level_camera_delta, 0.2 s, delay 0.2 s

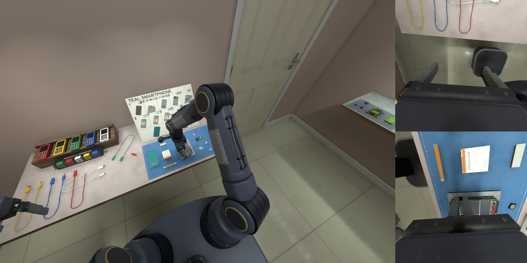R -106 697 426, 3 100 -9, -41 9 91, 8. L -571 511 56, 0 100 0, 92 0 40, 110. Base. Head -24 50. Camera 736, 0 76 64, 100 0 0

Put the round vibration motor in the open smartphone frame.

R528507490499500499498 L500500500500500500500 B500500500
